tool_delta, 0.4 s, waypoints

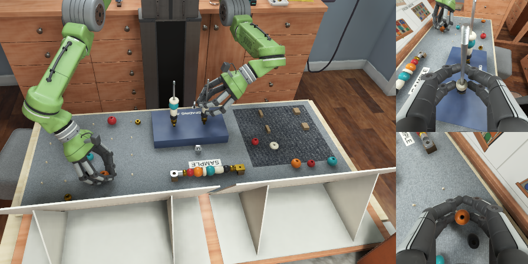R -213 721 529, 54 82 -21, -36 0 -93, 0, tips 18 -5 146, 18 8 147, -18 20 146, -18 -20 146. L 56 639 750, -78 57 -27, -33 0 95, 0, tips 18 6 146, 18 -7 146, -18 -17 146, -18 17 146. Base. Camera 757, 4 71 70, 100 -6 0

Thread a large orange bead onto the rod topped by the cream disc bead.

R521494477500500500500t500503498i500494497m500496499r500504499 L500500500500500500527t500519501i500482501m500491501r500509500 B500500500
